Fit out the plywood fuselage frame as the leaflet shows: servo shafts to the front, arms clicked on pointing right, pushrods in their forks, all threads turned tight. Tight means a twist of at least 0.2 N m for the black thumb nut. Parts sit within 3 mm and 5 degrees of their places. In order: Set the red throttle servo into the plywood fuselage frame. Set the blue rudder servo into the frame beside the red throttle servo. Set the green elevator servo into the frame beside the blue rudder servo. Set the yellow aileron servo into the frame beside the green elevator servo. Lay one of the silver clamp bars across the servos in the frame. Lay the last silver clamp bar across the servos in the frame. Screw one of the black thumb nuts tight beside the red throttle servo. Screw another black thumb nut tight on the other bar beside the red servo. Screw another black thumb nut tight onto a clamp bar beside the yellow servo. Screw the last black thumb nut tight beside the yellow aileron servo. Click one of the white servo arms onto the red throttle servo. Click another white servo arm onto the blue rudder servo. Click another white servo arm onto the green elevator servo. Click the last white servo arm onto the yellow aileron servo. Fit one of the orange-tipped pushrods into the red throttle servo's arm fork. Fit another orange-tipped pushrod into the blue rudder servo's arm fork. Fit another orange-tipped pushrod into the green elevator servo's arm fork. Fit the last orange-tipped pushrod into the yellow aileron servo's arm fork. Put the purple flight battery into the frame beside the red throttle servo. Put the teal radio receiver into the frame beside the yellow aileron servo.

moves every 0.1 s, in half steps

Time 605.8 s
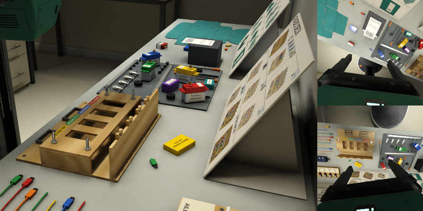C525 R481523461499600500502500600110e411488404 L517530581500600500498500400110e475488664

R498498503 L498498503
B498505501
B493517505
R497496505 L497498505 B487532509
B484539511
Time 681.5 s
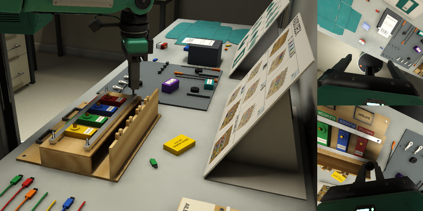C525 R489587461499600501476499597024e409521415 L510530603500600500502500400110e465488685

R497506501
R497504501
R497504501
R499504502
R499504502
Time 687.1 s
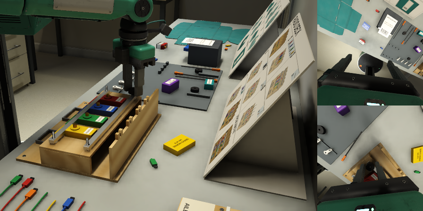C525 R488591461499600500576500435032e409521415 L510530603500600500502500400110e464488685

R497498501500380500500
R498498503500380500500e504496500
R498498503498380499500
R499498502498380499500
R497498501500380500500
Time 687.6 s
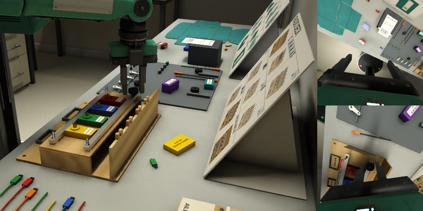C525 R488591461500600500593500537032e409521415 L510530603500600500502500400110e465488685

R497496501500378500500e505494503
R499498502500380500500
R499496502500380500500
R497498501499380502500
R497498501498388499500
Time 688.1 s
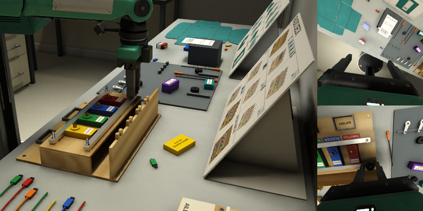C525 R488591460499600500510500599032e409521415 L510530603500600500502500400110e465488685

R498498503498428499500
R498496503500472500500
hold
hold
R497498501500550500487e503492502
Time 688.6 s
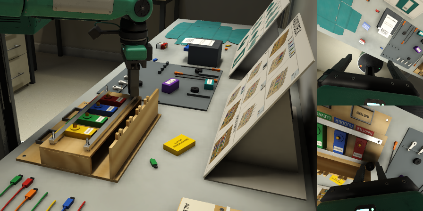C525 R488591461500600500478499598032e409522415 L510530603500600500502500400110e465488685

R497498501500598500500
R499496502498618499500
R499496502500620500500
R499496502500620500500e504494500
R500496500500620500492
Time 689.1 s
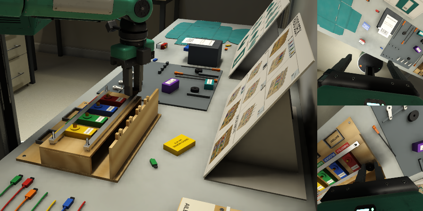C525 R488591461499600500569500572025e409521415 L510530603500600500501500400110e464488684

R500496500500622500500
R500496500500622500500
R498496499500620500500e502494501
R498496499500620500500
R498496499500622500500
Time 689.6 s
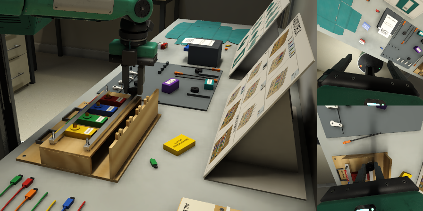C525 R488591461500600500596500472024e409521415 L510530604499600500502500400110e464488684

R497496501500622500500
R497496501500620500500
R497496501500620500500e508494503
R497496501500622500500
R497496501500622500500
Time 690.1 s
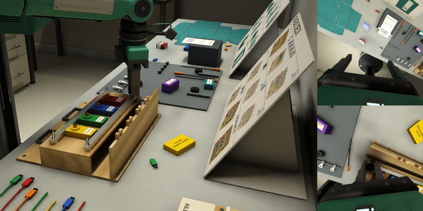C525 R489591461500600500519500402024e409521415 L510530603500600500501500400110e465487685

R497496501500620500500
R496496502502620501500e502494501
R496496502502620501500
R496496502500620500500
R496496502500620500500
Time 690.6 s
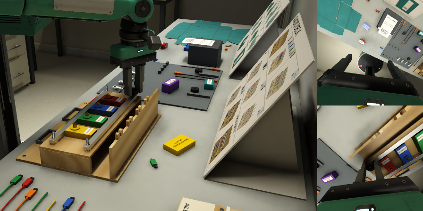C525 R489591460499600500422499438024e409521415 L510530603499600500502500400110e464488684

R496496502500622500500
R496496502500620500500e506496501
R498496503501620498500
R498496503501622498500
R498496503501604498510e503496502
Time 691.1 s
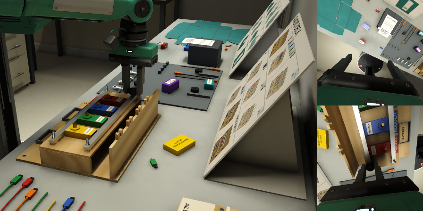C525 R488591460499600500409499541024e409521415 L510530603500600500502500400110e465488685

R498496503500524500507
R499494502500436500500
R497498501500388500500
R497498501500378500500
R499498502500380500500e508494503
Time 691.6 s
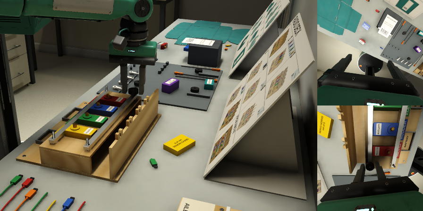C525 R488591461499600500400499497031e409521415 L510530603500600500502500400110e465488685

R499498502500380500500
R499496502499380497500
R497498501498380499500
R497498501500380500500e508498503
R499498502500380500500
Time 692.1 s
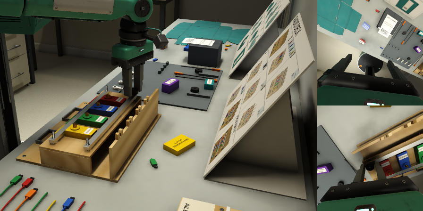C525 R488591460499600500456499410031e409521415 L510530603500600500502500400110e465488685

R499496502500378500500
R498498503500378500500e502496501
R498498503500380500500
R499496502500380500500
R497496501500380500500
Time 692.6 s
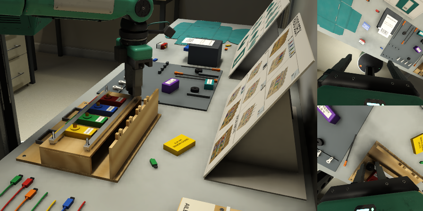C525 R488591461499600500560500420031e410521415 L510530603500600500502500400110e464488684

R497498501500380500500e506498501
R499498502498380499500
R499498502498380499500
R496498502500380500500e502496501
R497498501500380500500
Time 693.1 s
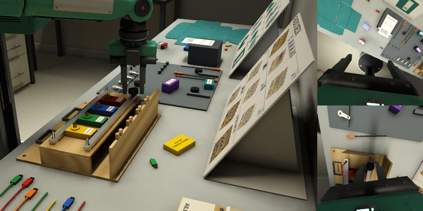C525 R488591461500600500599500516031e409521415 L510530603499600500502500400110e465488685

R499496502500380500500
R499498502500378500500
R499498502500378500500e508498503
R499496502500380500500
R496496502500380500500
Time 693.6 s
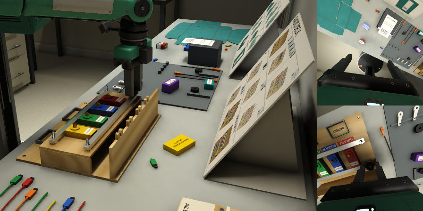C525 R489591461500600500531500595031e409521415 L510530603500600500501500400110e465487685

R496498502498396499488
R499498502498476499500e503494502
R499498502500564500500
R499498502500612500500
R499498502500622500492
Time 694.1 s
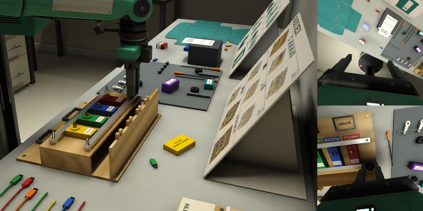C525 R488591461500600500532500595025e409522415 L510530603500600500502500400110e464488684

R499498502500622500500e504490500
R499498502500622500500
R499498502500620500500
R497498501500620500500
R497498501500620500500
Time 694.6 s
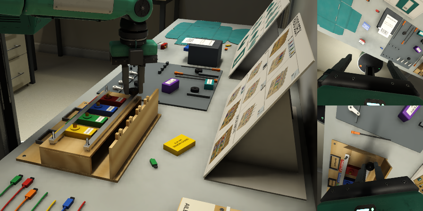C525 R488591461500600500599500515024e409521415 L510530603500600500502500400110e465488685

R497498501500620500500e506498501
R497498501501622498500
R497498501501622498500
R497498501500620500500e506498501
R497498501500620500500
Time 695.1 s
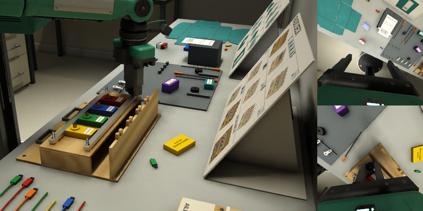C525 R489591461500600500558500419024e409521415 L510530603500600500502500400110e465487685

R497496501500620500500
R497496501500620500500e503494502
R497496501500620500500
R497496501500622500500
R496496502501620498500
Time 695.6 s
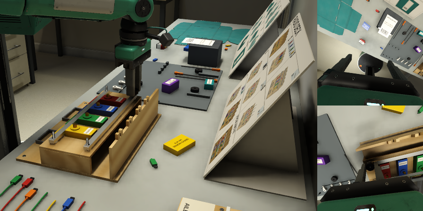C525 R489591461499600500455499411024e410521415 L510530603500600500502500400110e464488685

R496496502501620498500e502494501
R496496502501622498500
R496496502500622500500
R496496502500620500500
R498496503501620498500
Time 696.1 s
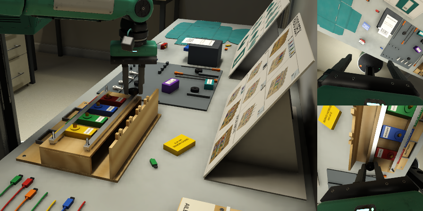C525 R488591460499600500400499499024e409521415 L510530603500600500502500400110e464488685

R498496503501620498500e502494501
R499496502501614498500
R499496502501572498500
R499496502500528500500
hold
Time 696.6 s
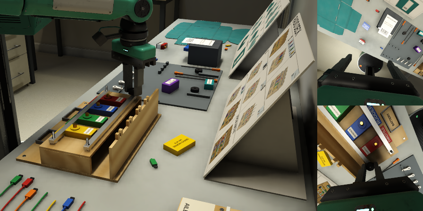C525 R488591461499600500427500568024e409521415 L510530603500600500501500400110e464488685

hold
R499496502500450500510
R499496502500402500507
R496498502500382500500
R496498502500380500500e506496501
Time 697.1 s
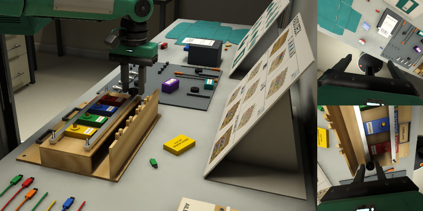C525 R488591461499600500402499520031e409522415 L510530603500600500502500400110e464488685

R497498501500378500500
R499498502500380500500
R499498502500380500500
R499498502498380499500e502494501
R499498502498380499500
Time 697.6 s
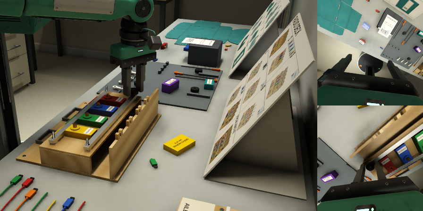C525 R488591460499600500437499422031e410521415 L510530603500600500502500400110e465488685

R498496503500378500500
R496496502500380500500
R497498501500380500500e500494500
R497498501500380500500
R499496502500378500500
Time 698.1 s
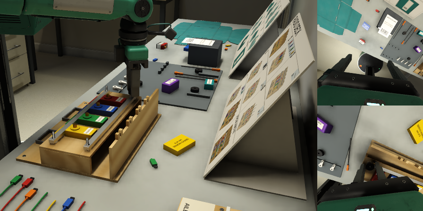C525 R488591461499600500541500409031e409521415 L510530603500600500502500400110e464488684

R499498502500380500500
R499498502500380500500
R497498501500380500500e506496501
R499496502500380500500
R498498503500380500500
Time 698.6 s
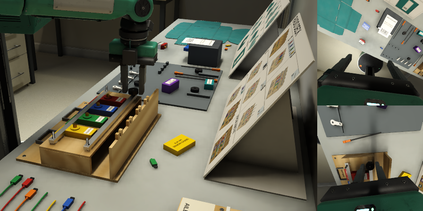C525 R488591460499600500600501494031e409521415 L510530603500600500502500400110e465487685

R498498503500380500500
R497498501500380500500e502496501
R497498501500380500500
R499496502498380499500
R499496502498380499500
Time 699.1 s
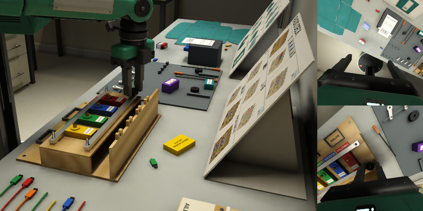C525 R488591461500600500551500586031e409521415 L510530603500600500502500400110e465488685

R497498501500378500500e502494501
R497498501500394500488
R499496502500476500500
R497498501500566500500
R497498501500612500500
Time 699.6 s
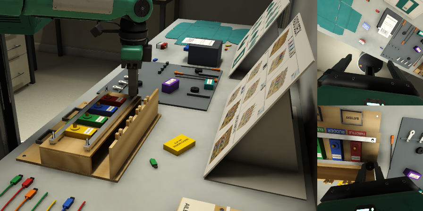C525 R488591461500600500511500599024e409521415 L510530603500600500502500400110e464488685

R497498501500620500493
R499498502500622500500e506494501
R499498502500620500504
R499498502500620500500
R497498501500620500500
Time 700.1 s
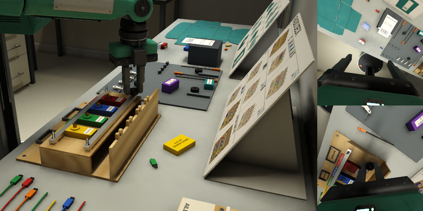C525 R488591461500600500593501536024e409521415 L510530603500600500501500400110e465488685

R497498501501622498500e503494502
R497498501501622498500
R499498502500622500500
R499498502500620500500
R499498502500620500500
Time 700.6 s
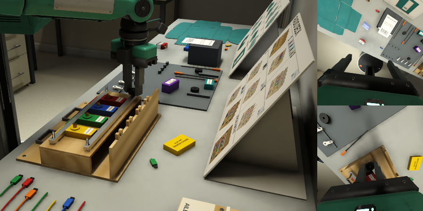C525 R488591461499600500575500433024e410521415 L510530603500600500502500400110e465488685

R497498501500620500500e502494501
R497498501500620500500
R497498501500622500500
R497496501500622500500
R497496501500620500500
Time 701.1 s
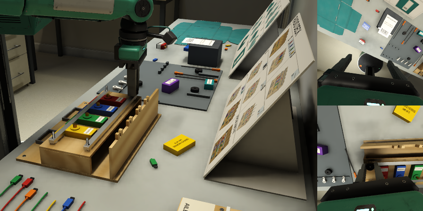C525 R488591461499600500475500403024e409521415 L510530603500600500502500400110e464488684

R497496501500620500500e506496501
R497496501500622500500
R499496502500620500500
R499496502500620500500e502494501
R497496501500620500500
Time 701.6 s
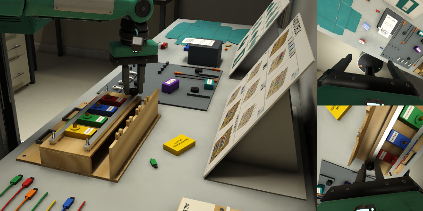C525 R488591461499600500403499477024e410521415 L510530603500600500502500400110e465488685

R497496501500622500500
R497496501500620500500
R497496501500604500510
R497496501498524499508e506496501
R497496501498436499500
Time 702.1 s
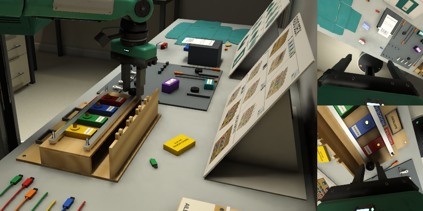C525 R488591460499600500417499555032e409521415 L510530603500600500501500400110e464488685

R499498502500390500500
R499500502500380500500e508498503
R499498502500380500500
R498496503500378500500
R498498503500380500500
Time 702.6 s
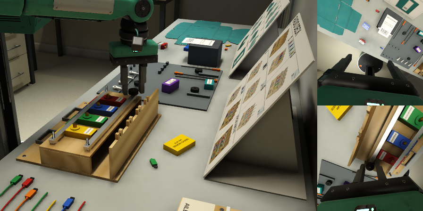C525 R488591460499600500410499455032e409521415 L510530603500600500502500400110e465487685

R498498503500380500500e502492501
R499498502500380500500
R499496502499378497500
R497496501500380500500
R497498501500380500500
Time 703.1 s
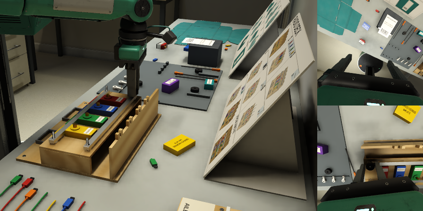C525 R488591461499600500498500400032e409521415 L510530603500600500502500400110e464488684

R499498502500378500500e506494501
R499498502500380500500
R499496502498380499500
R496498502500380500500
R496498502500380500500e502496501
